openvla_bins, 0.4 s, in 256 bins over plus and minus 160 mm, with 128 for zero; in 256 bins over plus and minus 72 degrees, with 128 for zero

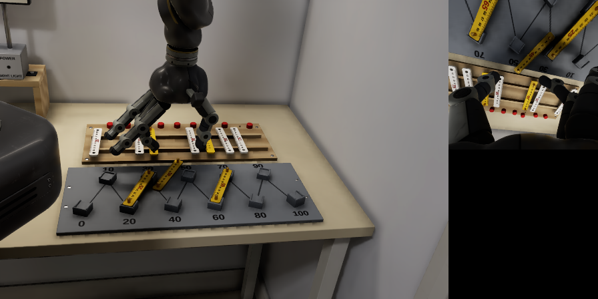R -104 -15 929, -13 86 49, -92 8 -39, 79, tips 0 -61 176, 30 125 157, 0 42 172, -30 125 157. Camera 520, 10 -86 -50

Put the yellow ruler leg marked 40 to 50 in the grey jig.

128 131 126 127 135 132 80 128 138 121 128 128 128 128 117 123 128 128 128
